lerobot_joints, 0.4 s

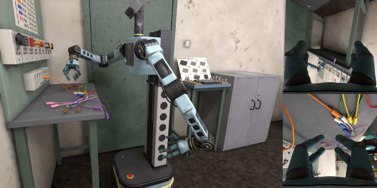R joints 53 51 -47 107 90 -79 -123, 488 -128 938, 13 55 -82, -98 21 -2, 26, tips 19 -21 131, 19 21 131, -19 21 131, -19 -21 131. L joints -14 49 -118 41 67 98 -97, 2 365 605, 64 -67 -39, 68 72 -12, 112, tips 19 66 131, 19 -66 131, -19 -66 131, -19 66 131. Torso joints 643. Base. Camera 420 1070 1101, -34 -91 -24, -94 34 2
{"right_j1.pos": 53.1, "right_j2.pos": 50.9, "right_j3.pos": -46.7, "right_j4.pos": 107.1, "right_j5.pos": 89.5, "right_j6.pos": -78.6, "right_j7.pos": -122.7, "right_grip.pos": 23, "right_thumb_x.pos": 18.7, "right_thumb_y.pos": -20.8, "right_thumb_z.pos": 130.7, "right_index_x.pos": 18.6, "right_index_y.pos": 21.3, "right_index_z.pos": 131.0, "right_middle_x.pos": -18.6, "right_middle_y.pos": 20.6, "right_middle_z.pos": 131.3, "right_ring_x.pos": -18.6, "right_ring_y.pos": -21.1, "right_ring_z.pos": 130.9, "left_j1.pos": -13.8, "left_j2.pos": 49.3, "left_j3.pos": -118.1, "left_j4.pos": 41.3, "left_j5.pos": 67.1, "left_j6.pos": 97.9, "left_j7.pos": -96.7, "left_grip.pos": 100, "left_thumb_x.pos": 18.6, "left_thumb_y.pos": 66.0, "left_thumb_z.pos": 131.1, "left_index_x.pos": 18.6, "left_index_y.pos": -66.1, "left_index_z.pos": 131.0, "left_middle_x.pos": -18.6, "left_middle_y.pos": -66.1, "left_middle_z.pos": 131.0, "left_ring_x.pos": -18.6, "left_ring_y.pos": 66.1, "left_ring_z.pos": 131.1, "t1.pos": 643.3, "forward.pos": 0.0, "left.pos": 0.0, "turn_left.pos": 0.0}

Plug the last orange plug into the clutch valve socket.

{"right_j1.pos": 50.5, "right_j2.pos": 48.0, "right_j3.pos": -50.0, "right_j4.pos": 101.2, "right_j5.pos": 91.2, "right_j6.pos": -81.8, "right_j7.pos": -140.8, "right_grip.pos": 24, "right_thumb_x.pos": 18.1, "right_thumb_y.pos": -21.4, "right_thumb_z.pos": 130.7, "right_index_x.pos": 18.6, "right_index_y.pos": 21.5, "right_index_z.pos": 130.9, "right_middle_x.pos": -18.6, "right_middle_y.pos": 20.6, "right_middle_z.pos": 131.3, "right_ring_x.pos": -18.6, "right_ring_y.pos": -20.4, "right_ring_z.pos": 130.4, "left_j1.pos": -13.8, "left_j2.pos": 49.3, "left_j3.pos": -118.1, "left_j4.pos": 41.3, "left_j5.pos": 67.1, "left_j6.pos": 97.9, "left_j7.pos": -96.7, "left_grip.pos": 100, "left_thumb_x.pos": 18.6, "left_thumb_y.pos": 66.1, "left_thumb_z.pos": 131.0, "left_index_x.pos": 18.6, "left_index_y.pos": -66.1, "left_index_z.pos": 131.0, "left_middle_x.pos": -18.6, "left_middle_y.pos": -66.1, "left_middle_z.pos": 131.0, "left_ring_x.pos": -18.6, "left_ring_y.pos": 66.1, "left_ring_z.pos": 131.0, "t1.pos": 643.4, "forward.pos": 0.1, "left.pos": 0.0, "turn_left.pos": 0.0}
